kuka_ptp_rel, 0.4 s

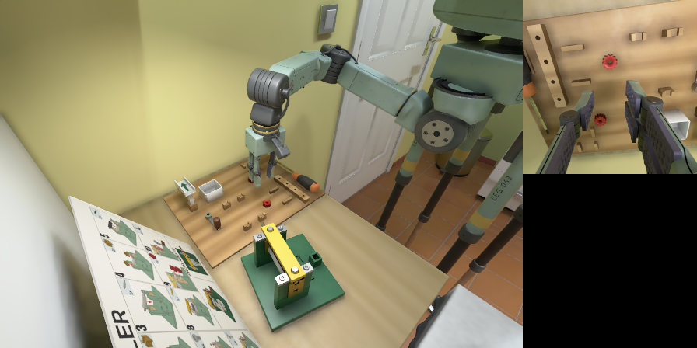R joints 65 104 -81 108 -78 96 -61, 689 -95 106, 3 -9 -100, 97 25 1, 36. Torso joints 585. Base. Camera 845 415 532, -22 -75 -62, -96 29 -1

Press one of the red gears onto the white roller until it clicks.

PTP_REL {A1 -3.04, A2 0.40, A3 -4.89, A4 7.43, A5 -8.14, A6 -2.23, A7 -1.54}
